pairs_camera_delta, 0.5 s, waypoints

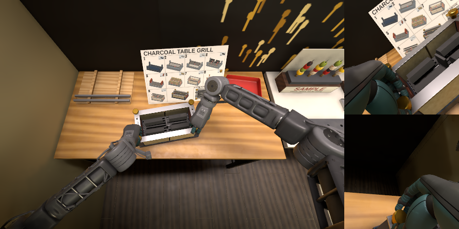R 122 59 735, -1 42 91, -56 75 -35, 20, tips 15 29 124, 24 64 125, 6 65 125, -10 40 62. L -151 106 714, -1 38 92, 5 92 -38, 20, tips 16 -28 124, 24 -63 125, 6 -63 125, -10 -40 63. Base. Head 1 66. Camera 825, 0 -40 -91

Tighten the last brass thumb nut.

R: position x=-1 y=+0 z=+0 rotation rx=+0.1 ry=+23.2 rz=+52.5 grip=-15 thumb thumb_x=+2 thumb_y=+19 thumb_z=-6 index index_x=-1 index_y=-9 index_z=-3 middle middle_x=+0 middle_y=-9 middle_z=-4 ring ring_x=+0 ring_y=+1 ring_z=-5 | L: position x=+0 y=+1 z=+0 rotation rx=-0.7 ry=+23.5 rz=+51.8 grip=-15 thumb thumb_x=+0 thumb_y=-19 thumb_z=-6 index index_x=-1 index_y=+8 index_z=-3 middle middle_x=+0 middle_y=+9 middle_z=-4 ring ring_x=+0 ring_y=-1 ring_z=-5 | base forward=+0 left=+0 turn_left=+0.0 | head pan=+1.0 tilt=+0.0
